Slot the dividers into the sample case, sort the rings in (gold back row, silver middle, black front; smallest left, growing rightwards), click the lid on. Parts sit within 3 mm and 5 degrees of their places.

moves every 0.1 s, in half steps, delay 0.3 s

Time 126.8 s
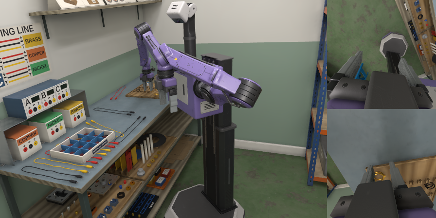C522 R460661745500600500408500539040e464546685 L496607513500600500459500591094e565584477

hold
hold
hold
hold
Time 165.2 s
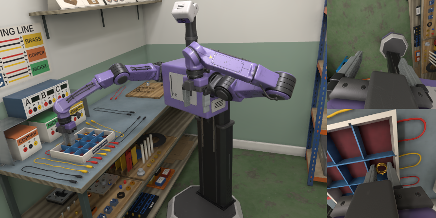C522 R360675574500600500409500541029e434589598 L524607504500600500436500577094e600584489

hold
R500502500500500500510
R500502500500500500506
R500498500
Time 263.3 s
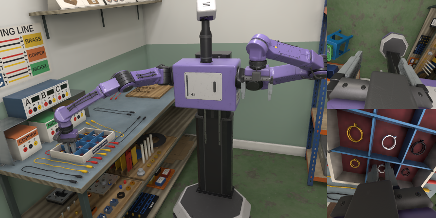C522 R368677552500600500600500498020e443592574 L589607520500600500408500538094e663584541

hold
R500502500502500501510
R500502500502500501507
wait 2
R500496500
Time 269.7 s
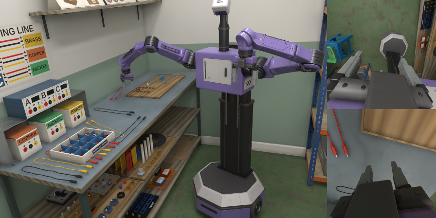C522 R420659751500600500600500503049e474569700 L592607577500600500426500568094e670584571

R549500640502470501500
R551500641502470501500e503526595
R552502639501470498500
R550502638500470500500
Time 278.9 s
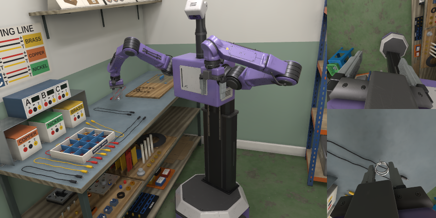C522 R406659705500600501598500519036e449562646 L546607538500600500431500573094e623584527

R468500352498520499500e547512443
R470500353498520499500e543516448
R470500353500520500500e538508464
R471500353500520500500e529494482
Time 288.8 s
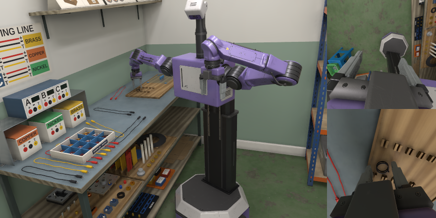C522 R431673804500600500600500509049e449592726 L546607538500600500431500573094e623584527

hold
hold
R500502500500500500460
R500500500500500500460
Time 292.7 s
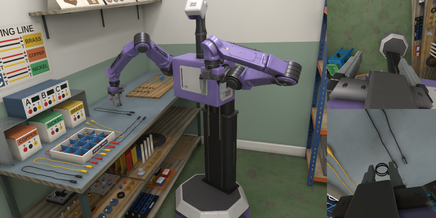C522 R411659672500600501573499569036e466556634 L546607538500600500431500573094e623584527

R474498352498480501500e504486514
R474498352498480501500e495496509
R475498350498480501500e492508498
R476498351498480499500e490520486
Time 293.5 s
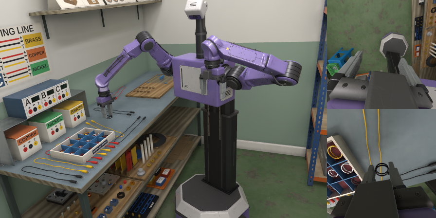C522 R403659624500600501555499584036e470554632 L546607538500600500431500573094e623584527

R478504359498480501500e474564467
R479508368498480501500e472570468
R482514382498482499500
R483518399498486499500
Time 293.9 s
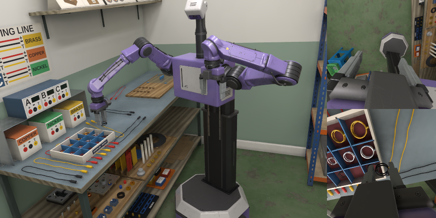C522 R399659603500600501546499589036e467561627 L546607538500600500431500573094e623584527

R488528423498490499500
R491532447
R494526471
hold
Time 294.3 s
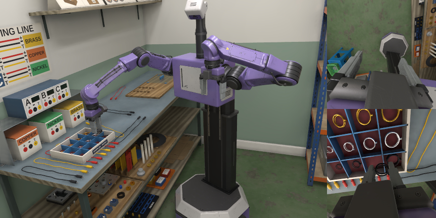C522 R396661581501600501536499593036e462573623 L546607538500600500431500573094e623584527

hold
hold
hold
R500518500
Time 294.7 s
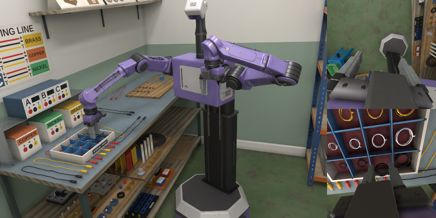C522 R395665576500600500535500594036e459581622 L546607538500600500431500573094e623584527

R500534500
R500548500
R500552500499500502500
R500546500
R500536500
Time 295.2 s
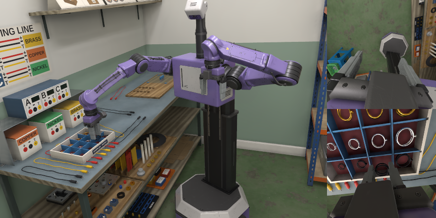C522 R395667576500600500535500594036e459582621 L546607538500600500431500573094e623584527

R500522500
hold
hold
hold
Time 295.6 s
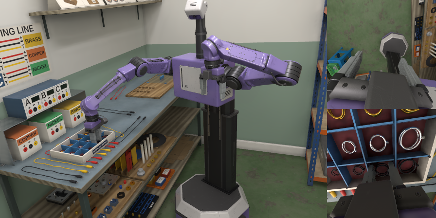C522 R395675576500600500535500594036e458586621 L546607538500600500431500573094e623584527

hold
R500502500500500500510
R500502500500500500504
R500500500
R500488500
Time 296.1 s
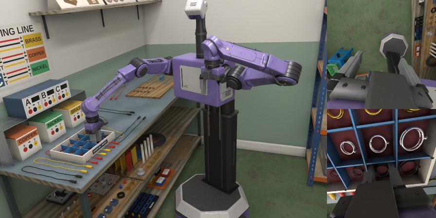C522 R395676576500600500535500594036e457587621 L546607538500600500431500573094e623584527

R500472500
R500454500
R501440502
R502430515
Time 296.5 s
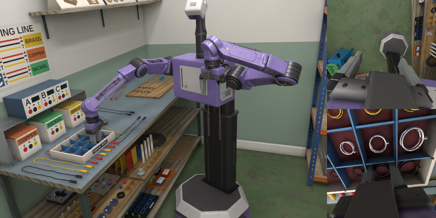C522 R395676576500600500535500594040e458587621 L546607538500600500431500573094e623584527

R503428530
R505440552
R507458567
R508478569e521448513
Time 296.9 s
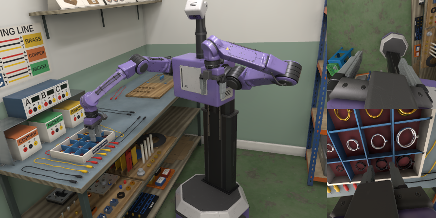C522 R395669576500600500535500594040e459581621 L546607538500600500431500573094e623584527

R507490561
R504496541
hold
R501500509
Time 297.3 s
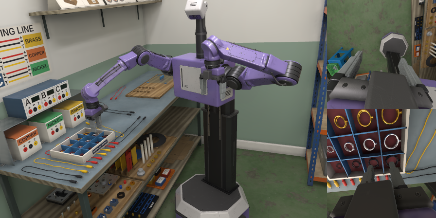C522 R396660585499600499535501594040e462570624 L546607538500600500431500573094e623584527

hold
hold
hold
B498500500
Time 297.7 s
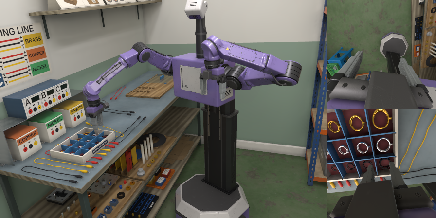C522 R397659590500600500535500594040e464567625 L546607538500600500431500573094e623584527

B492500501
B484500503
R503498503500500500500 B475500505
B467500507
B459500509
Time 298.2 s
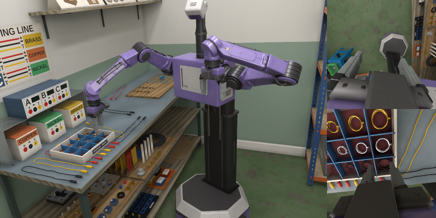C522 R397660591500600500535500594040e465567626 L547608539500600500431500573094e624584528

B453499510
B446499511
B441499510
B436499509
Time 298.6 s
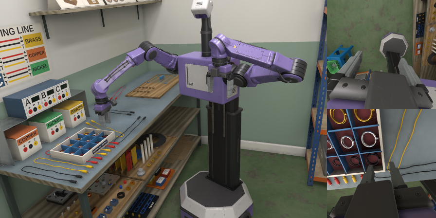C522 R406660598500600500534500594040e475567634 L556608546500600500431500572094e635584538

B432499510
B430499510
B429499510
B428499510
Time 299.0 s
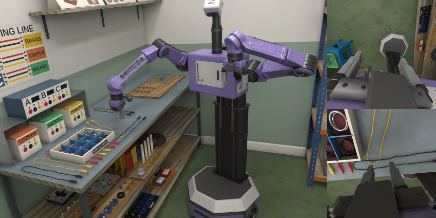C522 R425660609500600500531500595040e493567648 L576608563500600500429500570094e657584558

B428499510
B430499510
B433499509
B437500509
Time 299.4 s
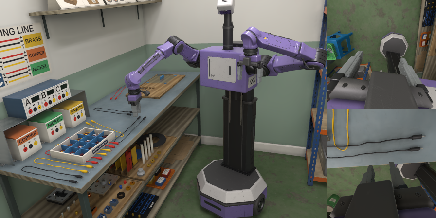C522 R450660628500600500528500596040e514567668 L603607587500600500426500567094e681584582

B442500508
B448500508
B454500508
B461500507
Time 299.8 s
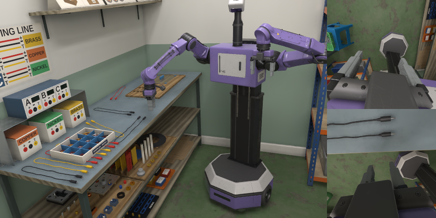C522 R469659643500600500525500597040e534567687 L624607607500600500424500565094e703584606

B469500506
B477500504
B486500502
hold
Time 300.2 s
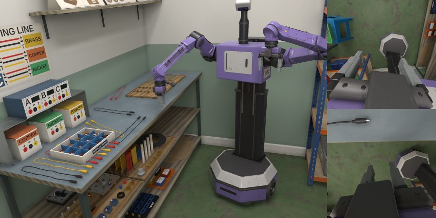C522 R486659658500600500523500597040e548567700 L641607625500600500423500564094e719584623

hold
hold
R500500500
hold
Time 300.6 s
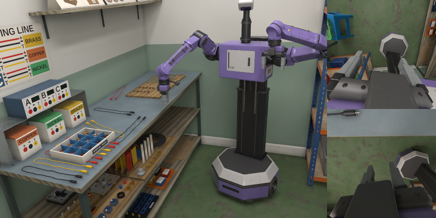C522 R491659662500600500522500598040e553567704 L647607630500600500422500563094e724584629

hold
hold
hold
R498500529500508500494
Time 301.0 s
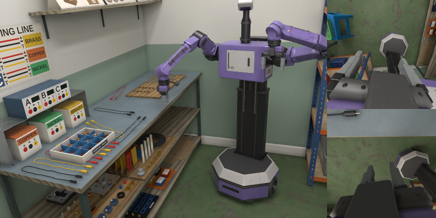C522 R491659661500600500522500598040e552567704 L646607629500600500422500563094e724584629

R496500561500516500500
R493498600500526500500
R492498623500530500500
R490500637500534500500
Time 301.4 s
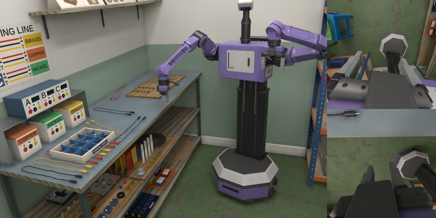C522 R491660662500600500523500597035e553567705 L646608629500600500422500563094e724584629

R490500643500536500500
R491500646500538500500
R491500648501538498500e495466538
R491500648501538498500e490472539
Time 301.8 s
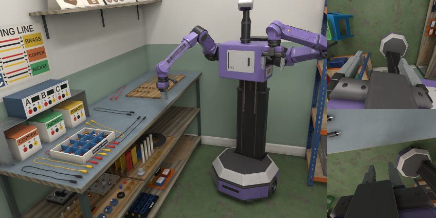C522 R489659680500600500538500593034e554559710 L646607629500600500422500563094e724584629

R491500648502538499500e486476540
R491500646502538501500e480476544
R491500648502538501500e478480546
R491500648500538500500e473484548
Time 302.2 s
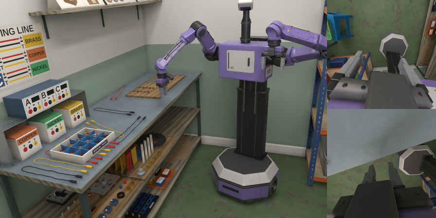C522 R487659701500600499554501584034e552553716 L646607629500600500422500563094e724584629

R491500648500538500500e468488549
R491500648502538501500
R491500648502538499500
R491500648502538499500
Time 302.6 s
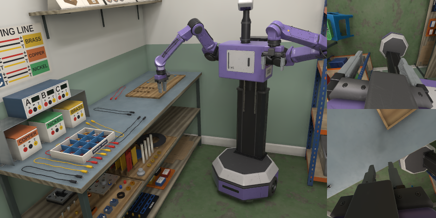C522 R485659728500600499573500569034e549549724 L646607629500600500422500563094e724584629

R491500646500538500500
R491500648502538501500
R491500648502538501500
R491500648502538501500
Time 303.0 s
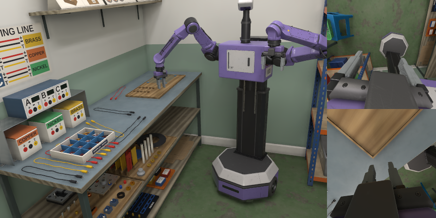C522 R483659751500600500586500551034e543548733 L646607629500600500422500563094e724584629

R489500647502538501500
R491500648502538501500
R491500648500538500500
R491500648500536500500
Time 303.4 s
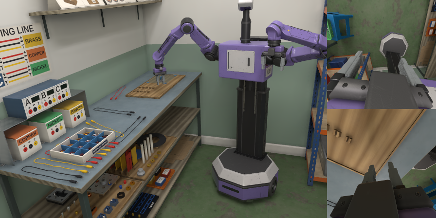C522 R482659775500600500595500532034e536549744 L646607629500600500422500563094e724584629

R489500647502536501500
R489500647502538501500
R491500648502538501500e468548576
R491500646502538501500
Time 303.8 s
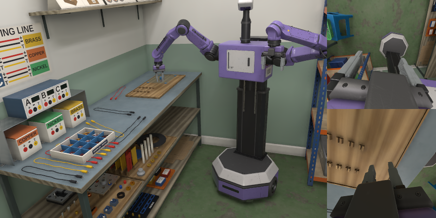C522 R480659796500600499599500513034e530553756 L646607629500600500422500563094e724584629

R491502646502538501500
R490502641502536501500
R491504633502534501500
R491506619502530501500
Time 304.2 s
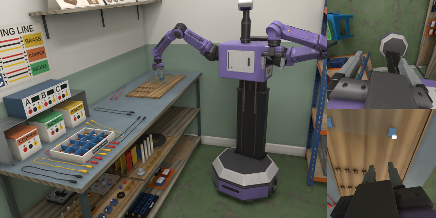C522 R478659820500600499600500492034e524560770 L646607629500600500422500563094e724584629

R492508602502526501500
R492514581502518501500
R494516561499512502500
R495514536
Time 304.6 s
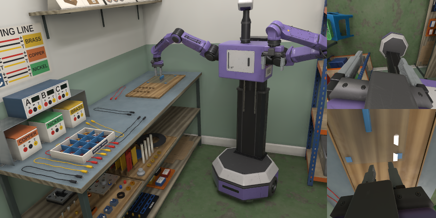C522 R476660845501600500595499470034e522571784 L646607629500600500422500563094e724584629

hold
hold
R499500502502500501500
R500500500
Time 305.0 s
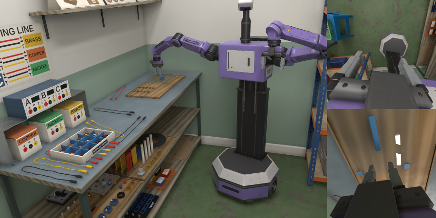C522 R475662857500600499592499462034e522579794 L646607629500600500422500563094e724584629

hold
R505504512
R516512536
R528520561e506548535
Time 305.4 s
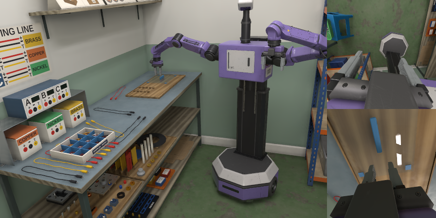C522 R475663858500600500592500461034e523580794 L646607629500600500422500563094e724584629

R534526579e511568545
R534534575e513574548
R526542560e517570541
R518546537
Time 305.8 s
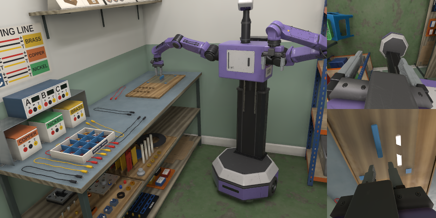C522 R477664862500600500592500461034e523583797 L646607629500600500422500563094e724584629

R509544519
R503532509
R501518504
hold
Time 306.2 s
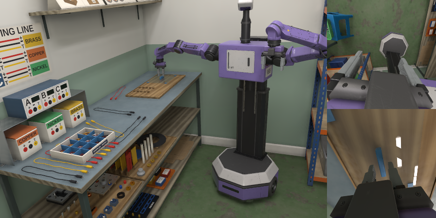C522 R482670873500600499592500461034e525595804 L646607630500600500422500563094e724584629

R500502500
hold
hold
hold
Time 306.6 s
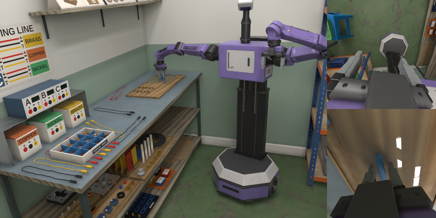C522 R482674874500600500592500461034e526598806 L646607629500600500422500563094e724584629

hold
R500500500500500500466
hold
hold
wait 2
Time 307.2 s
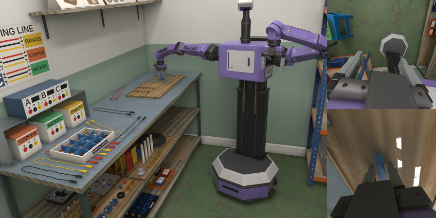C522 R482675874500600500592500461020e526598806 L646607629500600500422500563094e724584629

hold
R500498500
R500496500
R500486500
R500470500
R503448490
R508428475
R515424450
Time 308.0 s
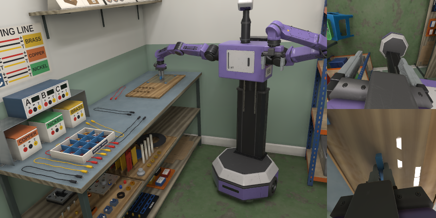C522 R482674874500600500592500461014e526598806 L646607630500600500422500563094e724584629

R523436419
R528456400
R530474396
R527488406
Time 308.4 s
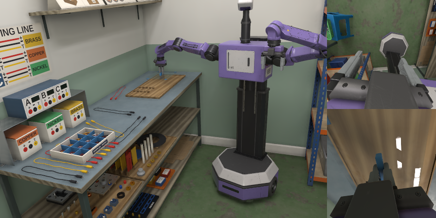C522 R483664870499600500592501461014e524589800 L646607630500600500422500563094e724584629

R524496422
R517498443
R510498466
hold
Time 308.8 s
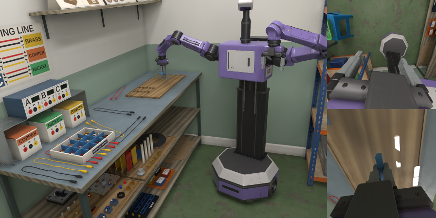C522 R487659856499600501592501461014e521574785 L646607629500600500422500563094e724584629

hold
hold
hold
B502500501
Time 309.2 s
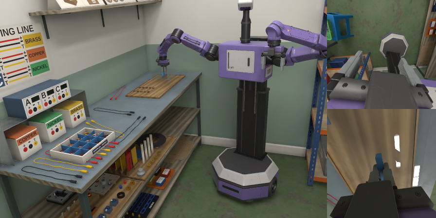C522 R489659848500600500592500462014e521569779 L646607629500600500422500563094e724584629

B507500503
B516500505
B525500507
B533500510
B540500513
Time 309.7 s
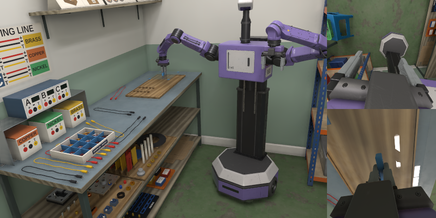C522 R488659847500600500592500462014e520569777 L646607629500600500422500563094e723584628

B548501515
B554501517
B559501518
B564501519
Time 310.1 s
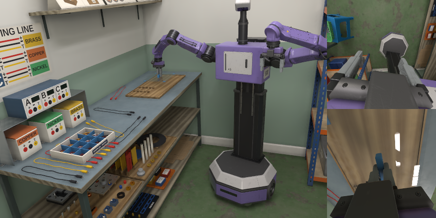C522 R477659832500600500593500464014e510569763 L640607619500600500420500560094e718584620

B568501521
B570501522
B571502523
R501498498 B572502523
